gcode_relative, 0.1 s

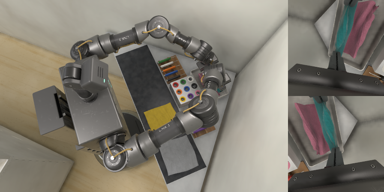R 721 -76 908, 40 0 -92, 92 0 40, 2. L 721 57 907, 40 0 -92, -92 0 -40, 2. Base. Camera 188 -352 1969, 8 35 -93, 93 -37 -6

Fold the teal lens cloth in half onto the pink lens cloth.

T1 G91 G1 X-4.1 Y-0.3 Z-3.5 A0.1 B0.9 C0.0 S4.9
T2 G91 G1 X-4.1 Y-0.4 Z-4.1 A0.1 B0.9 C0.0 S4.9
